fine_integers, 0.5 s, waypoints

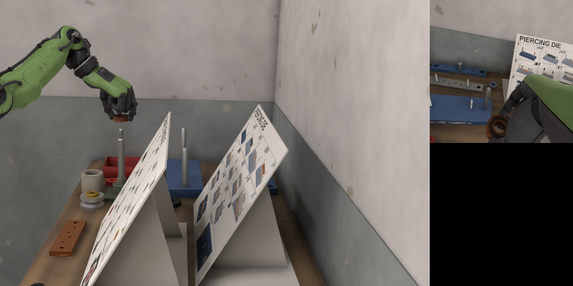R 483 -371 214, 33 11 -94, 31 -95 0, 21, tips 15 22 124, 15 71 126, 7 45 62, -11 43 55. Base. Camera -557 -1371 518, 80 55 -25, 57 -82 3
48268,-37061,21379,-30022,-4728,-5337,2092,1510,2203,12433,1538,7073,12558,665,4519,6237,-1076,4283,5526,0,0,0

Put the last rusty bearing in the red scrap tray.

60346,-26682,12097,-27109,-11937,-4801,590,1596,3770,12135,1721,5519,12172,668,4481,6275,-1028,4243,5560,-13,-1,-3
